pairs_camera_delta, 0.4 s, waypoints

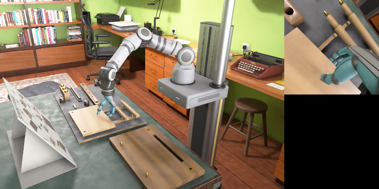R -198 99 1172, -54 84 4, 68 40 62, 35, tips 13 16 104, 18 63 105, 3 63 106. Base. Camera 620, 0 -91 -42

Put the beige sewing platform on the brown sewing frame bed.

position x=-3 y=-5 z=-5 rotation rx=-4.9 ry=-3.6 rz=+7.7 grip=-1 thumb thumb_x=+0 thumb_y=+0 thumb_z=+0 index index_x=+0 index_y=-1 index_z=+0 middle middle_x=+0 middle_y=-1 middle_z=-1 | base forward=+0 left=+0 turn_left=+0.0
